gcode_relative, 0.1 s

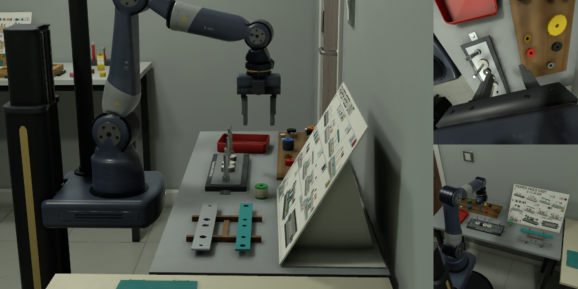R 448 -43 129, -1 0 -100, 100 -1 -1, 59. Base. Camera 464 -1880 570, -7 96 -27, 100 6 -2

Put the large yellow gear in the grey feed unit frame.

G91 G1 X25.8 Y8.2 Z-10.2
